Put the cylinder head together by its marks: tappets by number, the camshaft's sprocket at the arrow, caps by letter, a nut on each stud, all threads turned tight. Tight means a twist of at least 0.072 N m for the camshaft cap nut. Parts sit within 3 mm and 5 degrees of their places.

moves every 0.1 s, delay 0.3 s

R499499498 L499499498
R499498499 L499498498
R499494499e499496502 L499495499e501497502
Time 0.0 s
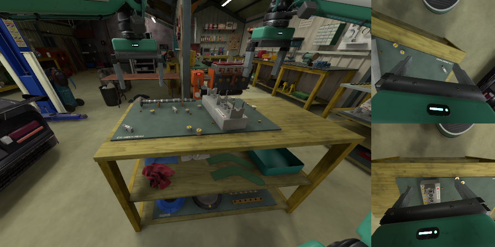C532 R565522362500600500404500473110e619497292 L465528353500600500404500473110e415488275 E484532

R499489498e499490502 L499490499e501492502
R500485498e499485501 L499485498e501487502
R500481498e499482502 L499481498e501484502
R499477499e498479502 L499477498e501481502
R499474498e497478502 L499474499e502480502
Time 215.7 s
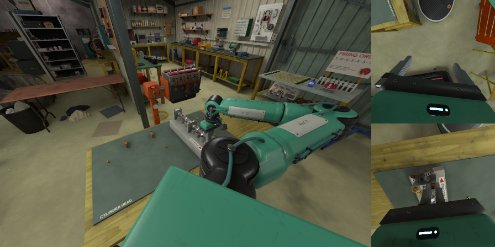C539 R533625372500600500417500445012e613560327 L395527193500600500517500401110e415505109 E434538

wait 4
R500498499500515500500
R500498499500532500500e501503500
R500498499500546500500
R501498499500553500500e500504500
R501498499500557500500e500506499
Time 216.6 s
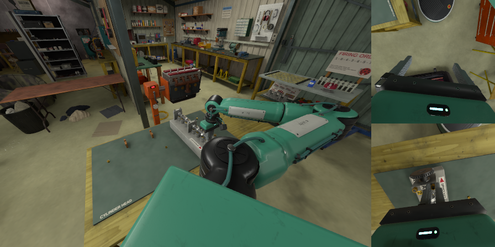C539 R533625372500600500413500451011e613560327 L395527193500600500517500401110e415505109 E434538

R501498499500558500500e499507500
R501498499500557500500e501505499
R501498499500557500500e500504500
R501498499500558500500e499505500
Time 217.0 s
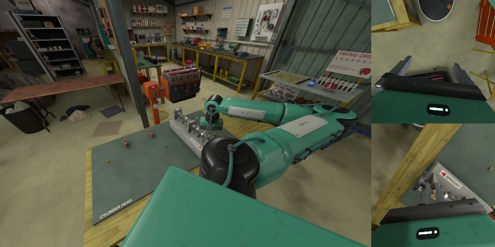C539 R533625372500600500402500522011e613561326 L395526193500600500517500401110e416505109 E434538

R501498499500558500500e500506499
R501497499500558500500
R501497499500557500500e501504499
R501497499500558500500e501505499
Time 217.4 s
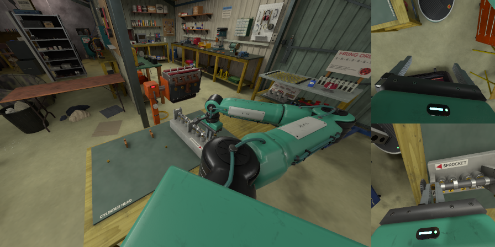C539 R533625372500600500450500586011e614564326 L395526193500600500517500401110e416505109 E434538

R501497499500558500500e499507500
R501497499500558500500e499506500
R501497499500558500500e499506500
R501497499500558500500
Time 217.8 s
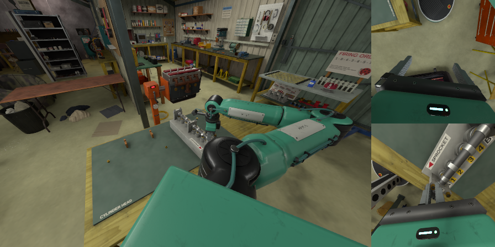C539 R533625372500600499531501595011e614565326 L395526193500600500517500401110e416505109 E434538

R501497499500557500500e499505500
R501497499500558500500e499507500
R501497499500558500500e500508499
R501497499500557500500e500507499
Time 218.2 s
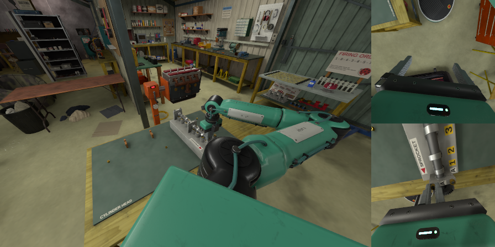C539 R533626372500600499591500541011e613568326 L395527193500600500517500401110e415505109 E434538

R501497499500558500500e499505500
R501497499500559500500e499506500
R501497499500557500500e499506500
R501497499500551500500e499506500
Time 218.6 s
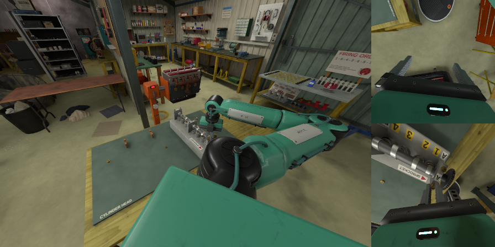C539 R533625372500600499592500461011e613571325 L395527193500600500517500401110e415505109 E434538

R500497499500543500500e499507500
R500497499500531500500
R500497499500518500511
R501497499500505500500
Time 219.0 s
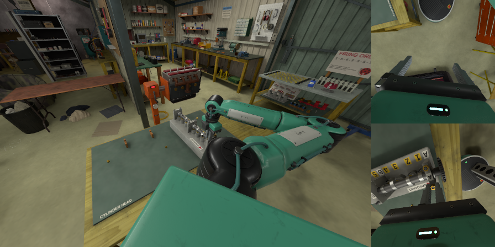C539 R533625372500600500537500407011e613573325 L395526193500600500517500401110e416505109 E434538

R501497499500494500500
R501499499500473500500e499499501
R500499499500454500500
R501499499500445500500e500494501
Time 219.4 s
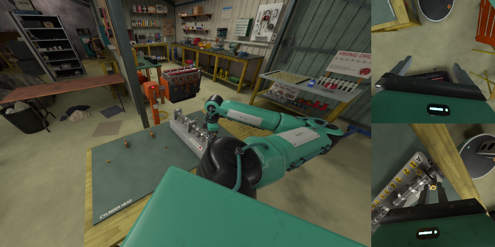C539 R533625372500600500508500400022e613575325 L395527193500600500517500401110e415505109 E434538

R501499499500442500500
R501500499500442500500e501494500
R500499499500442500500e500496501
R500499499500443500500
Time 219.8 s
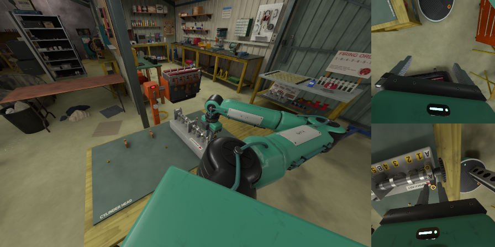C539 R533625372500600500559500419022e613572325 L395527193500600500517500401110e415505109 E434538

R501499499500443500500e500493501
R501500499500442500500
R501499499500442501500e501495499
R501499499500442501500e501495499
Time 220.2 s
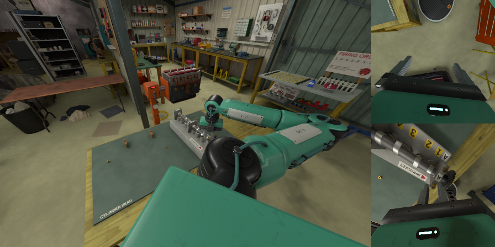C539 R533625372500600499599500490022e613570326 L395527193500600500517500401110e415505109 E434538

R501499499500442500500e500498500
R500499499500443500500
R500499499500443500500e500495501
R501499499500443500500
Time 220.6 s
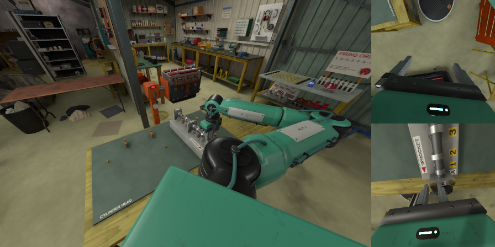C539 R533625372500600499574500567022e613566326 L395526193500600500517500401110e416505109 E434538

R501499499500442500500e500496500
R501499499500442501500e499496500
R501500499500442501500e499497500
R501500499500443500500e501495500
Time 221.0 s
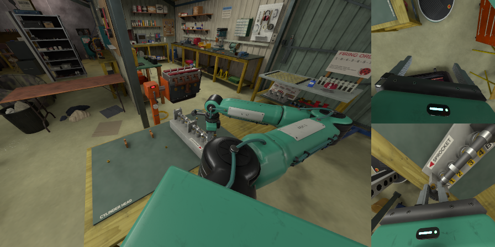C539 R533625372500600500502500600022e613564326 L395527193500600500517500401110e415505109 E434538

R501499499500442500500e499496501
R501499499500442500500
R501499499500442500500e501494500
R501499499500443500500e500498501
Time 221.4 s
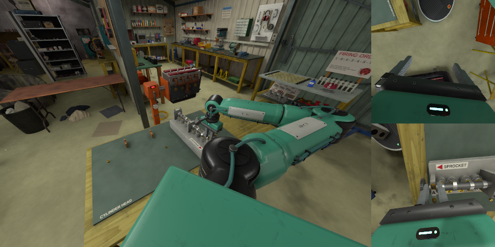C539 R533625372500600500427500568022e613562326 L395526193500600500517500401110e415505109 E434538

R500498500500444500500
R500499500500455500500e501498501
R501500499500468500478
R501500499500482500500
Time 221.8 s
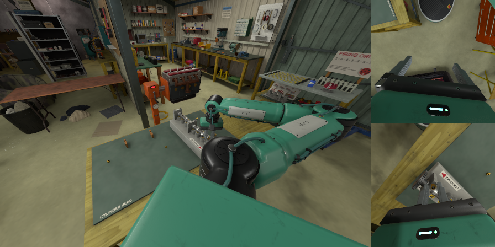C539 R533625372500600499400500492022e613561327 L395527193500600500517500401110e415505109 E434538

R501500499
hold
hold
R501500499500500500500
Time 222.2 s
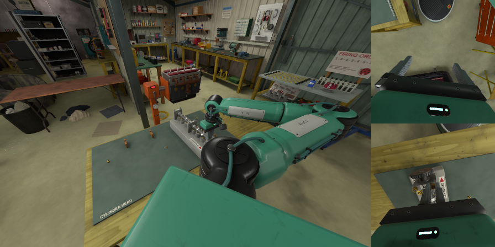C539 R533625372500600499416500446012e613560327 L395527193500600500517500401110e415505109 E434538

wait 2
R501500499500515500500
R501500499500532500500e500503500
R501500499500546500500e501506499
R501500499500554500500
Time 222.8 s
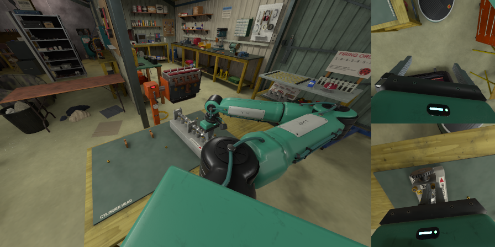C539 R533625372500600499416500446011e613560327 L395527193500600500517500401110e415505109 E434538

R501500499500558500500e500505499
R501500499500558500500
R501500499500557500500e499507500
R501500499500558500500
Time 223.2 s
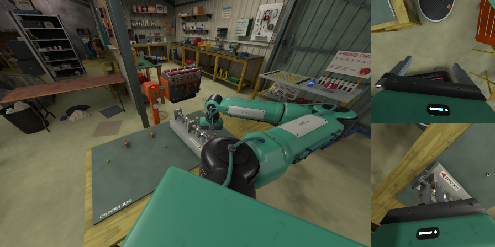C539 R533625372500600499401500512011e613560327 L395526193500600500517500401110e416505109 E434538

R501500499501558500500e501507498
R501500499501558500500
R500500499500557500500e501507499
R500500499500558500500e500507500
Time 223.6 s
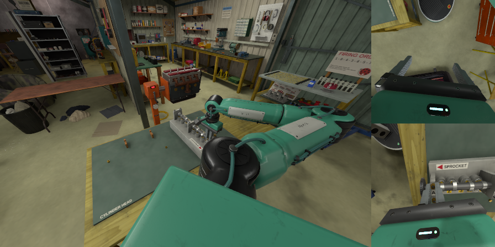C539 R533625372500600499442501582011e613563327 L395527193500600500517500401110e415505109 E434538

R500500499500558500500
R501499499500557500500e499506500
R501499499500558500500
R501499499500557500500e500506499
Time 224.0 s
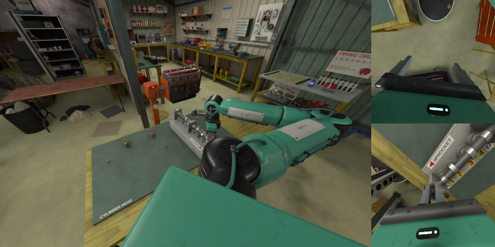C539 R533625372500600500521500598011e613565326 L395527193500600500517500401110e415505109 E434538

R501499499500557500500e500508499
R501499499500558500500
R501499499500558500500e500507499
R501499499500558500500
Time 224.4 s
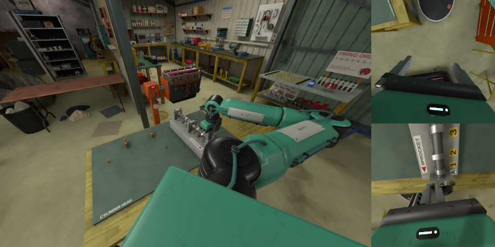C539 R533625372500600499580500560011e614567326 L395527193500600500517500401110e416505109 E434538

R501499499500558500500e499510499
R501499499500557500500
R501499499500559500500e499507500
R501499499500557500500e498509500
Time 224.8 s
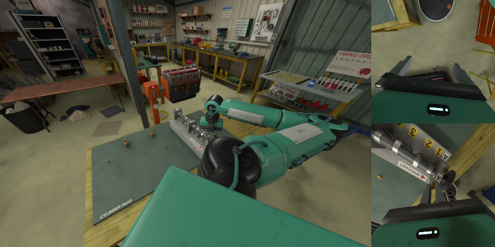C539 R533625372500600499596500471011e613570326 L395527193500600500517500401110e416505109 E434538

R501499499500550500500
R501499499500543500500e499504500
R501499499500530500500
R501499499500518500511
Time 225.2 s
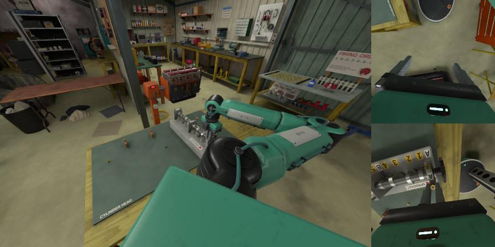C539 R533625372500600499552500415011e613573325 L395527193500600500517500401110e416505109 E434538

R501499499500505500500
R501499499500494500500e500501500
R501499499500473500500
R501499499500454500500e500495501
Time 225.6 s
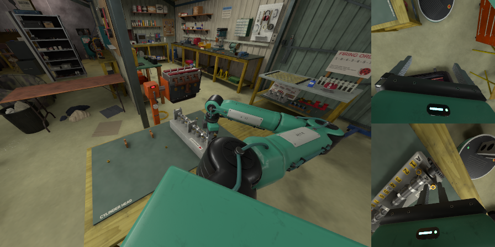C539 R533625372500600500507500400022e613574325 L395527193500600500517500401110e415505109 E434538

R500499499500445500500e501494501
R500499499500443500500e501494501
R501499499501442500500e501492500
R501500499501443500500e500494500
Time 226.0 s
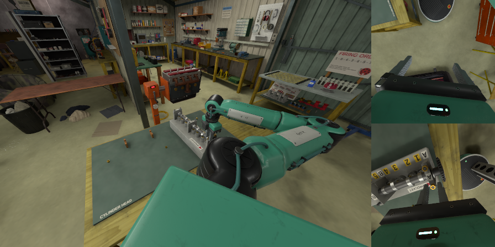C539 R533625372500600499550499414022e613573325 L395527193500600500517500401110e415505109 E434538

R501500499500443500500e501493500
R500499500500442500500e501492501
R501499500500443500500e500494501
R501499499500443500500e499496501
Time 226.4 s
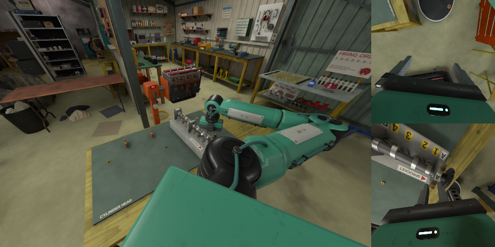C539 R533625372500600500598500479022e613571326 L395526193500600500517500401110e416505109 E434538

R501499499500442500500
R501499499500442500500e501493500
R500499499500442501500e500496500
R500499499500442500500e501496500
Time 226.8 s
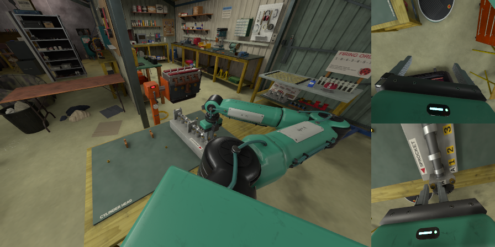C539 R533625372500600500582500558022e613568326 L395527193500600500517500401110e415505109 E434538

R501499499500442500500e500496500
R501500499500442500500
R501500499500442500500e500496500
R501500499500442500500
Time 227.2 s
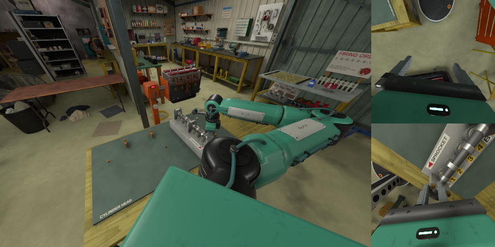C539 R533625372500600500512500599022e613565326 L395526193500600500517500401110e415505109 E434538

R501499499500442500500e500496500
R501499499500443500500e499495501
R500499499500443500500e500496501
R500499499500443500500e499495501
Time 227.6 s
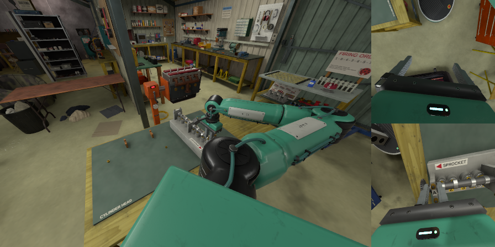C539 R533625372500600500434500575022e613563326 L395527193500600500517500401110e415505109 E434538

R501499499500443500500e500496501
R501499500500445500500e500496500
R501499500500454500500
R501499499500467500478e499498501
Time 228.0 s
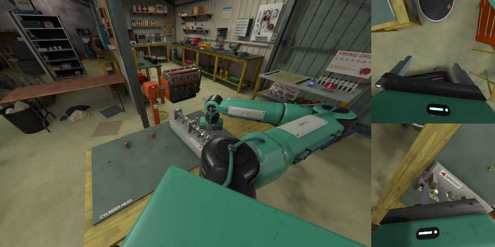C539 R533625372500600500400500503022e613561327 L395527193500600500517500401110e415505109 E434538

R501500499500482500500
hold
hold
hold
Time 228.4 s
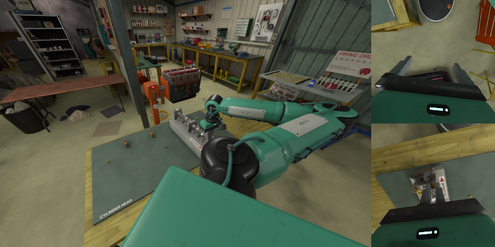C539 R533625372500600500415500447012e613560327 L395527193500600500517500401110e416505109 E434538

R501501499500516500500
R501501499500533500500e500503500
R501501499500546500500
R501501499500554500500e500505500
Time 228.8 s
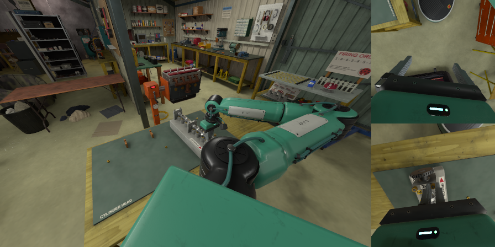C539 R533625372500600500416500446011e613560327 L395527193500600500517500401110e415505109 E434538

R501501499500559500500e500507499
R501500499500560500500
R501500499500559500500e501504499
R501500499500559500500e499507500
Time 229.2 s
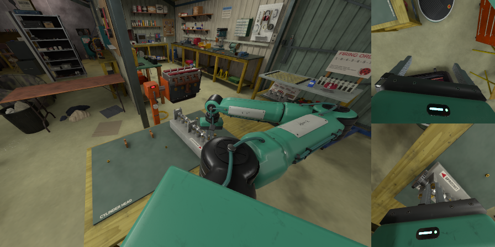C539 R533625372500600500400500510011e613560327 L395526193500600500517500401110e415505109 E434538

R500500499500558500500e501507499
R500500499500558500500e500505500
R500500499500558500500e500505500
R500500499500558500500e499507500
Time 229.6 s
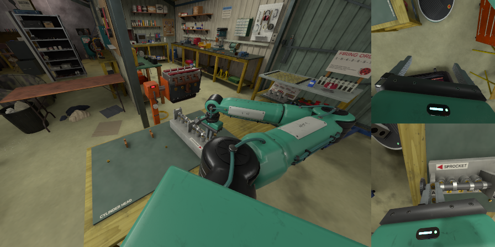C539 R533625372500600499442500581011e613563326 L395526193500600500517500401110e416505109 E434538

R500500499500557500500
R500500499500557500500e501505499
R501500499500558500500e501508498
R501500499500558500500e499510499
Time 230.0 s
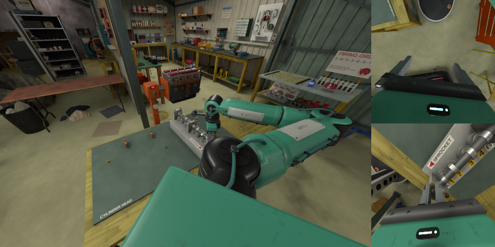C539 R533625372500600499511501599011e613565326 L395527193500600500517500401110e415505109 E434538

R500500499500558500500
R500500499500558500500e500505500
R501500499500557500500e500507499
R501500499500558500500e499510499
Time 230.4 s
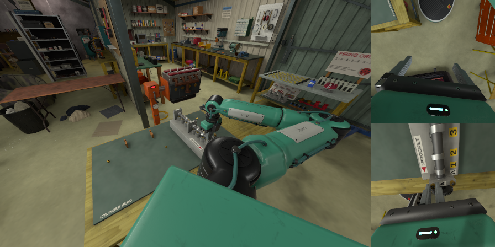C539 R533625372500600499586500550011e614568326 L395527193500600500517500401110e416505109 E434538

R501500499500558500500
R501500499500558500500e499506500
R501500499500558500500e498509500
R501500499500557500500
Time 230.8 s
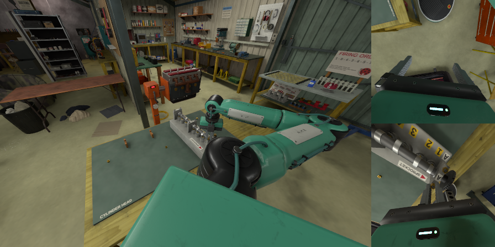C539 R533625372500600500596500471011e613570325 L395527193500600500517500401110e416505109 E434538

R501500499500551500500e499505500
R501500499500543500500
R501500499500530500500e499506500
R501500499500517500511
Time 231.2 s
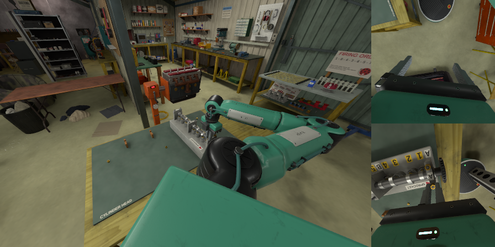C539 R533625372500600500544500410011e613573325 L395527193500600500517500401110e416505109 E434538

R501500499500506500500
R501499499500494500500
R501499499500474500500e499497501
R501499499500455500500
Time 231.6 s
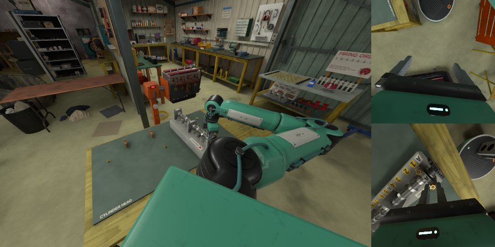C539 R533625372500600500508500400022e613575325 L395526193500600500517500401110e415505109 E434538

R501499499500446500500e500494501
R500499499500444500500
R500499500500444500500e501495501
R501499499500444500500
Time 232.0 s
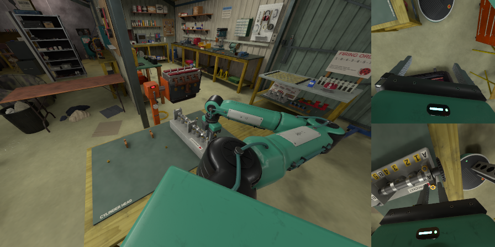C539 R533626372500600500549499413022e613574325 L395527193500600500517500401110e415505109 E434538

R501499499500444500500e502495499
R501499499500444500500
R500500500500444501500e499496501
R500500499500443501500e500495500
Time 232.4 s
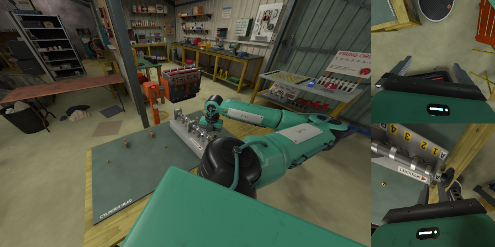C539 R533625372500600499597499476022e613570326 L395526193500600500517500401110e415505109 E434538

R501499499500443500500e502496499
R501499499500444500500
R500499499500444500500e500496501
R501499499500444500500
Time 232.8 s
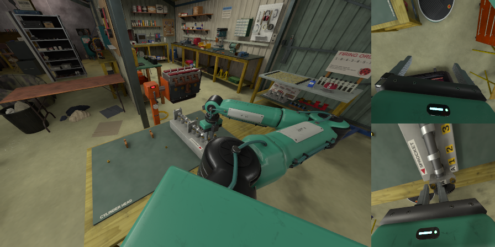C539 R533626372500600499584500554022e613568326 L395527193500600500517500401110e415505109 E434538

R501499499500444500500e502494499
R501499499500443500500e500496500
R500499499500444501500
R501500499500445501500e499495500
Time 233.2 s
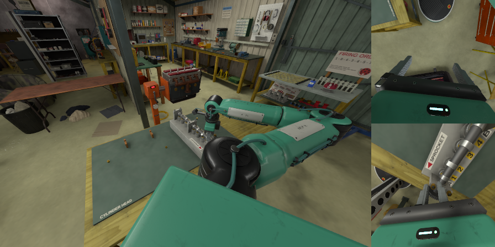C539 R533625372501600500520500598022e613566326 L395527193500600500517500401110e415505109 E434538

R501500499500445500500e501496500
R501499499500445500500e499498501
R501499499500455500500
R501499500500469500478
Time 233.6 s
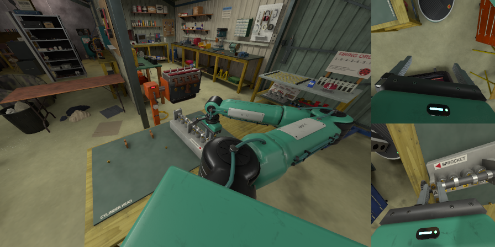C539 R533626372500600500443500582022e613564326 L395528193500600500517500401110e415505109 E434538

R501500499500483500500
R500500499500493500500
hold
hold
